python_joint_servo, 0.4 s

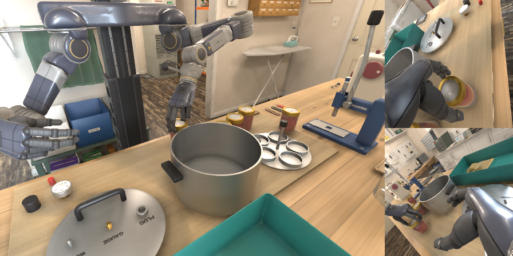R joints 66 49 -37 76 107 -99 11, 455 -300 205, -25 91 -34, 96 27 0, 81, tips 15 -1 124, 24 95 125, 6 94 125, -10 40 66, -21 39 59. L joints 40 101 -102 114 81 -41 25, 414 32 104, -1 2 -100, -56 83 2, 82, tips 15 2 124, 23 -95 125, 6 -95 125, -10 -41 64, -22 -40 58. Torso joints 592. Base. Camera 966 -279 450, -72 48 -50, 55 83 0
right.servo_j([1.160, 0.849, -0.644, 1.321, 1.861, -1.737, 0.188])
right.gripper.move(0.081)
right.move_thumb(0.015, -0.001, 0.124)
right.move_index(0.024, 0.095, 0.125)
right.move_middle(0.006, 0.094, 0.125)
right.move_ring(-0.010, 0.040, 0.066)
right.move_little(-0.021, 0.039, 0.059)
left.servo_j([0.695, 1.771, -1.779, 1.993, 1.408, -0.709, 0.432])
left.gripper.move(0.082)
left.move_thumb(0.015, 0.002, 0.124)
left.move_index(0.023, -0.095, 0.125)
left.move_middle(0.006, -0.095, 0.125)
left.move_ring(-0.010, -0.041, 0.064)
left.move_little(-0.022, -0.040, 0.058)
torso.move(0.592)
base.move(0.000, 0.000, 0.000)

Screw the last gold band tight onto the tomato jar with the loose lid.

right.servo_j([1.160, 0.850, -0.644, 1.320, 1.862, -1.737, 0.189])
right.move_thumb(0.016, -0.001, 0.124)
right.move_middle(0.006, 0.095, 0.125)
right.move_little(-0.021, 0.040, 0.059)
left.servo_j([0.520, 1.612, -1.669, 2.091, 0.925, -1.306, 1.371])
left.gripper.move(0.077)
left.move_thumb(0.015, -0.003, 0.124)
left.move_index(0.023, -0.089, 0.125)
left.move_middle(0.006, -0.091, 0.125)
left.move_ring(-0.010, -0.041, 0.066)
left.move_little(-0.021, -0.039, 0.060)
torso.move(0.590)
